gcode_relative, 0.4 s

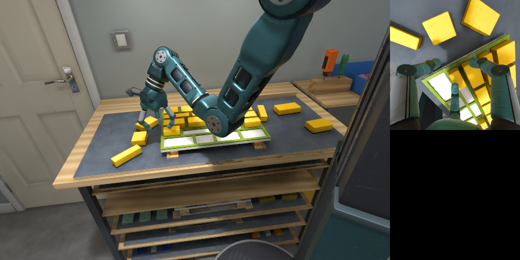R 500 -67 985, 14 -18 -97, -33 -94 12, 66, tips 0 -41 152, 35 20 153, -37 22 153. Base. Camera 12 450 1404, 45 -70 -55, -86 -50 -5

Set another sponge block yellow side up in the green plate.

G91 G1 X27.9 Y94.4 Z-3.2 A3.1 B-1.8 C24.1 S73.8
M100 (middle) 4.3 -3.0 -0.9
